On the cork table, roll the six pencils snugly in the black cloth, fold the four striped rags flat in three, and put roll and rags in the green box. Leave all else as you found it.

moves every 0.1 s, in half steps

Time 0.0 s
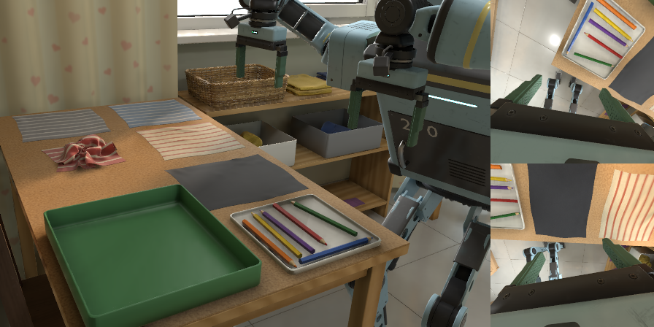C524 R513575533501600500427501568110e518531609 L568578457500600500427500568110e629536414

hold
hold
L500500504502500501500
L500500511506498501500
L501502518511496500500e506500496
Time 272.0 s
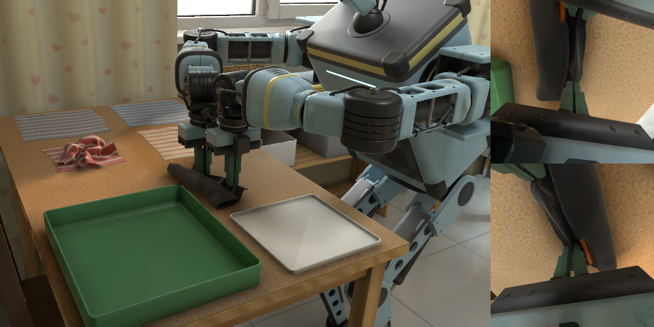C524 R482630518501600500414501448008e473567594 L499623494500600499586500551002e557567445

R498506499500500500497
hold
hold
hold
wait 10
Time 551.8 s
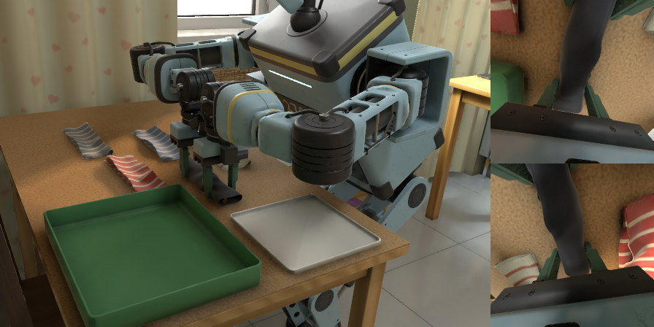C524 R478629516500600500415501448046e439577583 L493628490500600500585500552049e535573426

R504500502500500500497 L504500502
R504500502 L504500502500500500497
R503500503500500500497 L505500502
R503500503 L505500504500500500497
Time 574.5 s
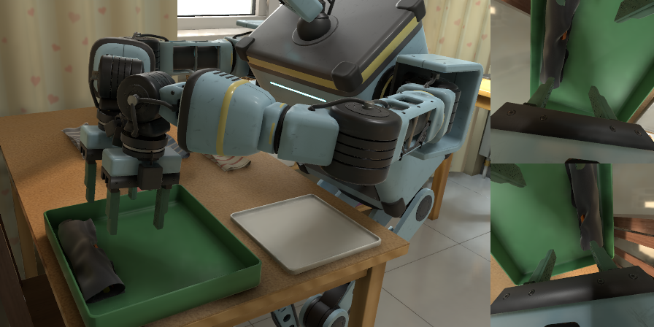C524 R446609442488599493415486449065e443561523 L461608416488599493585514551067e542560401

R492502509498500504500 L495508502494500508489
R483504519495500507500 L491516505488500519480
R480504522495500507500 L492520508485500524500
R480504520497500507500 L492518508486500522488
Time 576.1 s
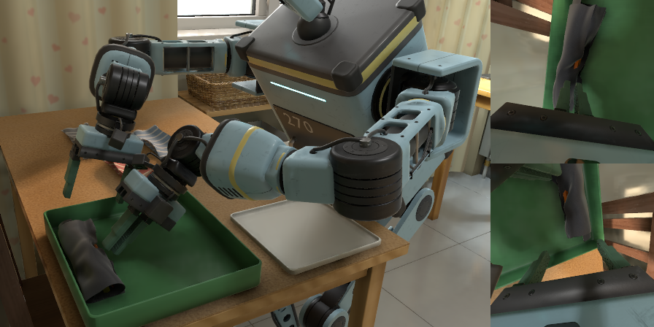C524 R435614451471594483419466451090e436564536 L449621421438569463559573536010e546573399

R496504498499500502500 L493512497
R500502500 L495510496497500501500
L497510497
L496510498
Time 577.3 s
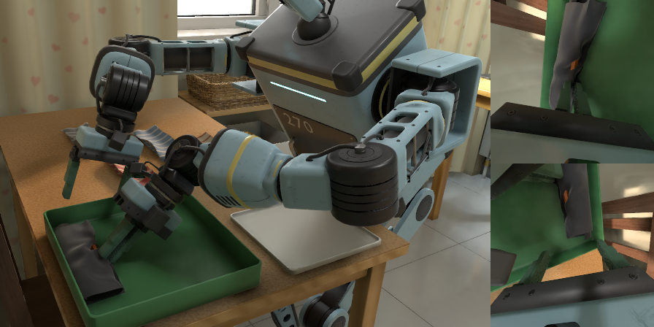C524 R435614451471594482419466451090e436564536 L447625420437568462558574535008e545575400

hold
hold
hold
L498502499
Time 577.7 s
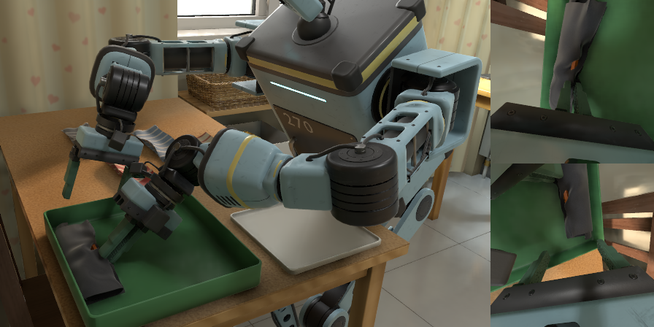C524 R435614451471594482419466451090e436564536 L447625420437568462558574535008e545575400

L498506499
L498506499
L498504499
L500504500
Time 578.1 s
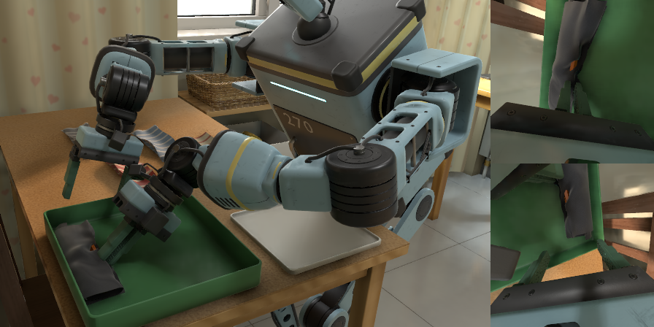C524 R435614451471594482419466451090e436564536 L447625420437568462558574535008e545576400

L500504500
hold
hold
L500504500
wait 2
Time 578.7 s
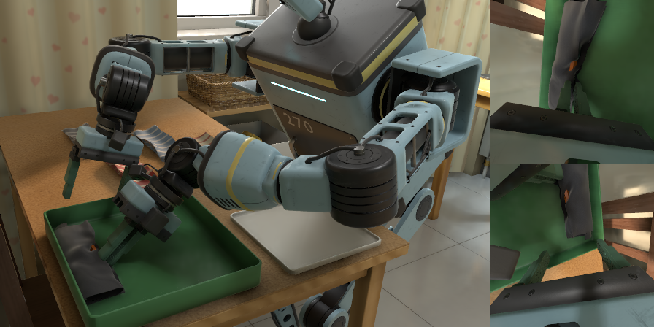C524 R435614451471594482419466451090e436564536 L447626420437567462558574535008e545576400

hold
L500502500
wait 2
L500502500501500498500
L500502500504500495500
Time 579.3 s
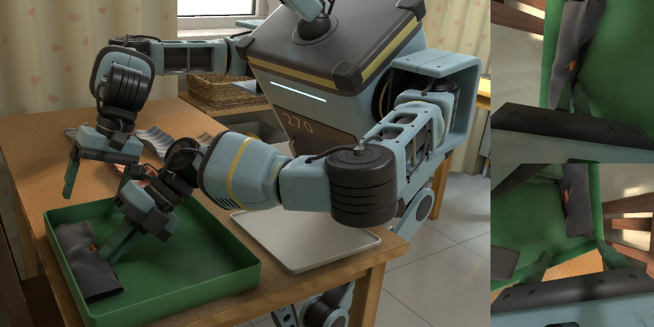C524 R435614451471594482419466451090e436565536 L447626420437568462558573535008e545576400

L498504499506500492505
L498504499507500490500
L498504499507500488504
L502506501507500488500
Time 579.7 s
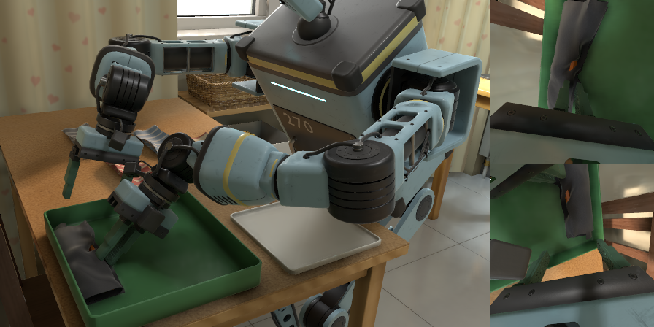C524 R435614451471594482419466451090e436564536 L446625420442573465563568538012e544574400

L502506501507500488500
L502504501508500486500
L502504501509500484504
L502504501509500484500
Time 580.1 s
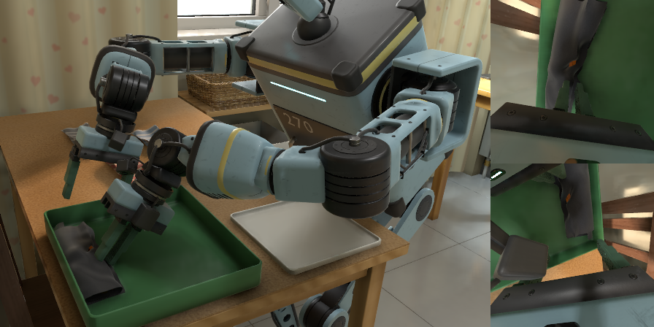C524 R435614451471594482419466451090e436564536 L446626420449580470569559542016e542573401

L502506501509500484503
L502506501508500486500
L502506501508500486505
L504506502509500484500
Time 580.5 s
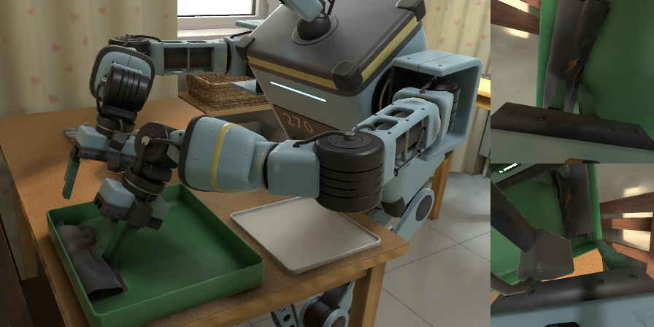C524 R435614451471594482419466451090e436564536 L446625420456586474573551545022e540572403

L502506501509500484505
L502506501509500484500
L502506501506500485500
L504506502505500489500
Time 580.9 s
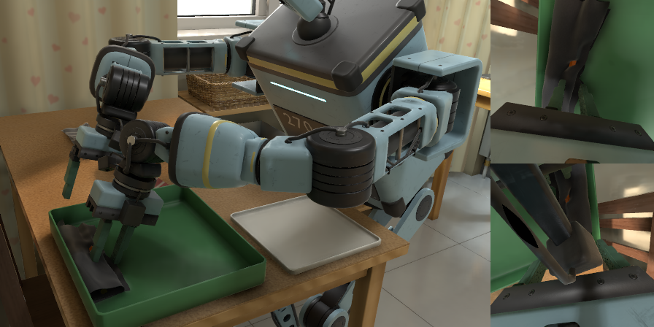C524 R435615451471594483419466451090e436565536 L447626420467592480579539548027e537571405

L502504501505500493500
hold
L501502498501500498503
hold
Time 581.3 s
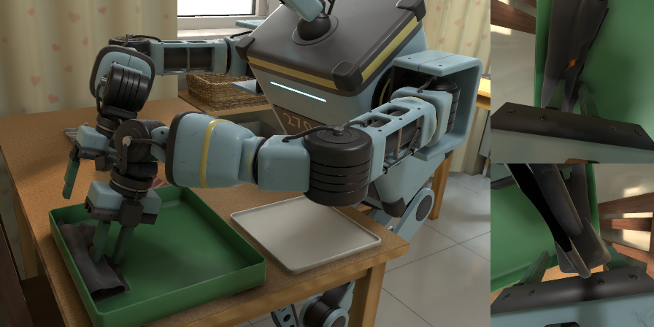C524 R435614451471594482419466451090e436564536 L447626420470594482580535548029e536571406

hold
L500504500500498500497
hold
hold
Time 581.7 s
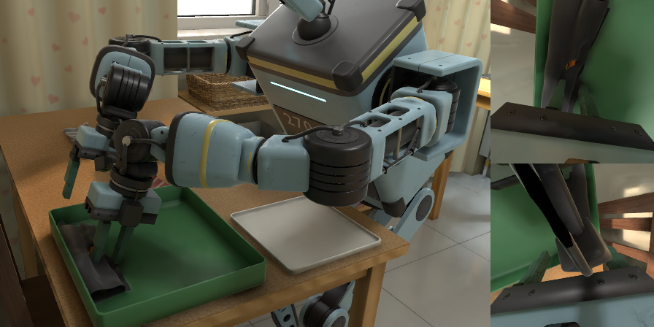C524 R435614451471594482419466451090e436564536 L447626420470594482580535549027e536571406

L500502500
hold
R504504502
R512510507
R519516512e496500509 L500502500500500500503
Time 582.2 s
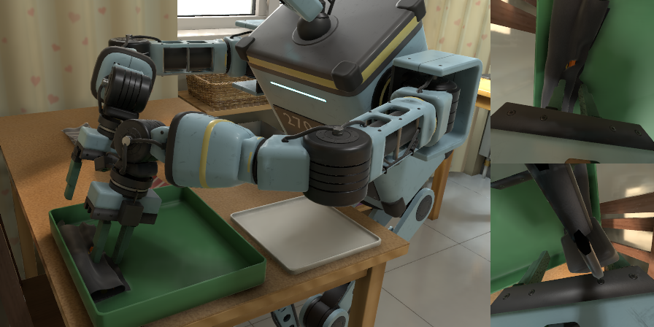C524 R436615451471594482419466451090e436565537 L447626420470594482580535549027e536571406

R519516512
R518514510
R516516509
R512516507
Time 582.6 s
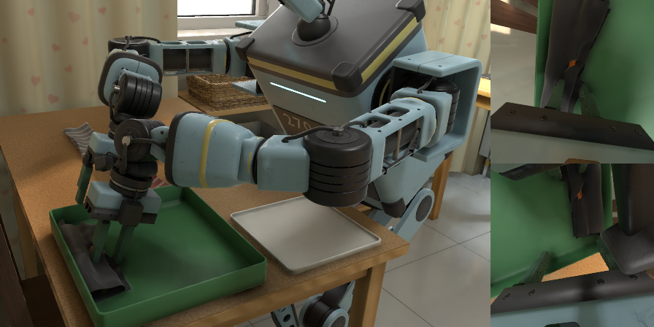C524 R439618454471594482419466451090e435566538 L447626420470594482580535549029e536571406

R507516503
R505516502
R505516502
R503516503
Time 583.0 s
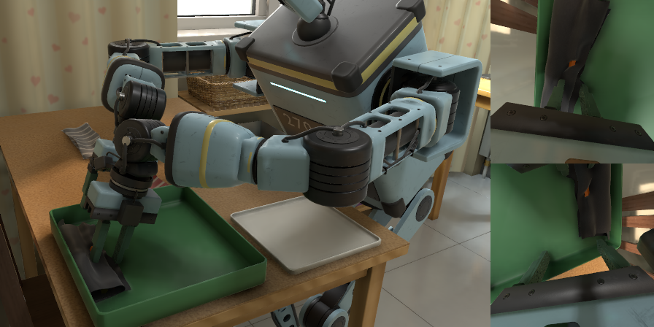C524 R441622455471594482419466451090e435568538 L447626420470594482580535549029e536571406

R502512501
R502506501
hold
hold
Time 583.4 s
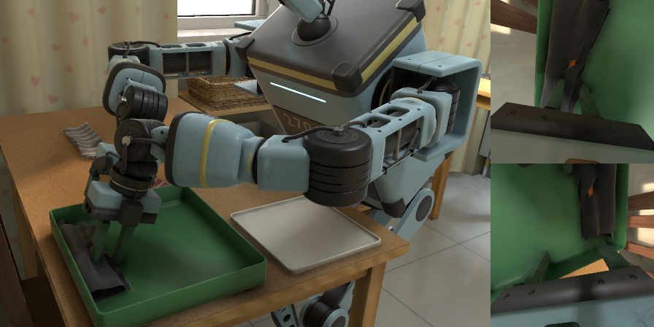C524 R442624455471594482419466451090e435569539 L447626420470594482580535549029e536571406

hold
R500504500
R500508500
R500512500
R498512499
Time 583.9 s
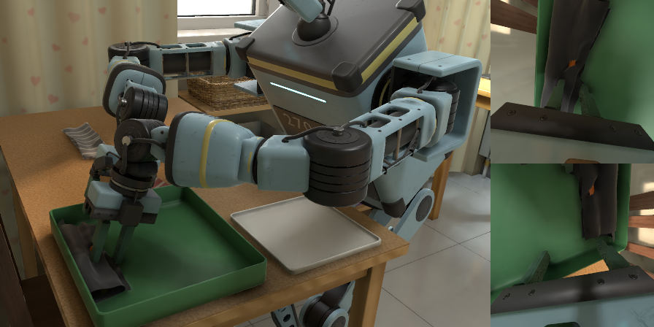C524 R442625455471594482419466451090e435569539 L447626420470594482580535549029e536572406

hold
hold
hold
R500510500
hold
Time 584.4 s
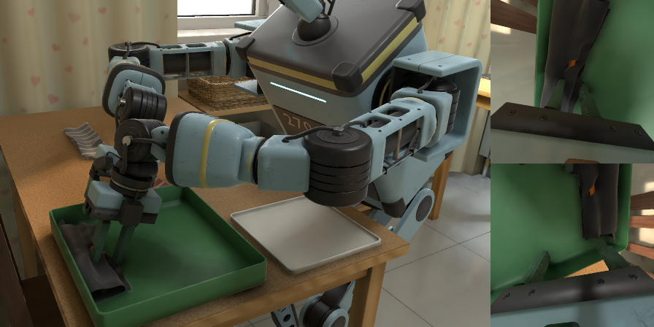C524 R442625455472594483419467451090e435569538 L447626420470594482580535549029e536572406

R498508499
hold
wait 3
L499502497503500493497
L499500497506500487500
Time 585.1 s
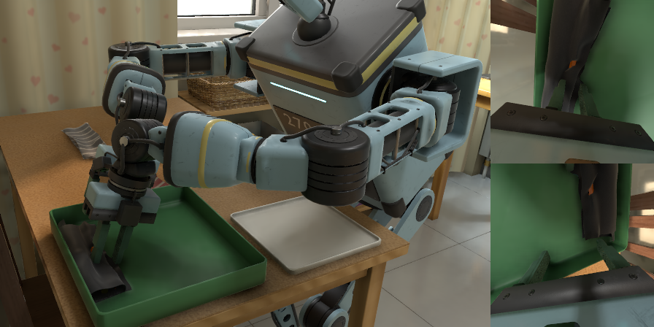C524 R442625455472594483419467451090e435569539 L447626420473595484581532550026e535572406

L498498499507500490497
L498500499505500493495
L496500498501502498500
L495500498496500505497
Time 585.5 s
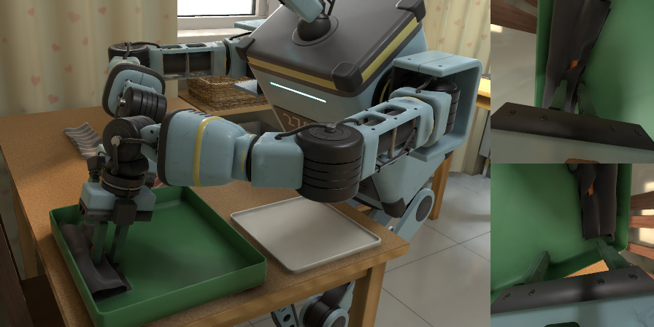C524 R442625455472594483419467451090e435569538 L446626420476596485582528550018e534571408

L495500496493500510500
L497502497493500512500
L498504499493500512500
L498504499493500512500
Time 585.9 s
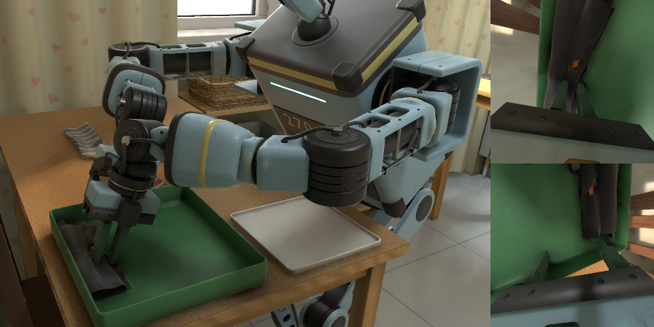C524 R442625455472594483419467451090e435569539 L446626420468593480579538548018e536572406

L498504499493500512500
L498504499496500509500
L500504500498500504500
R500510500 L500504500499500502500
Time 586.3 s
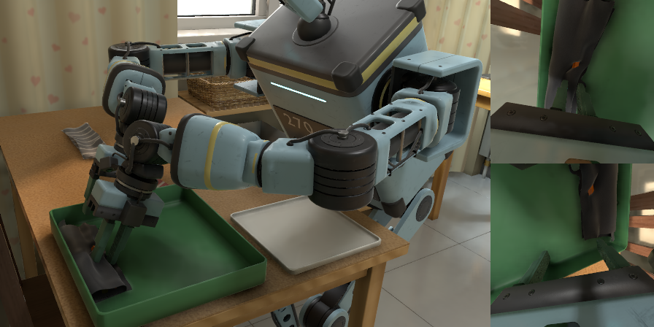C524 R442625455472594483419467451090e435569539 L446626420463590477577544547018e538572404

hold
hold
hold
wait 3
L500506500501500498503
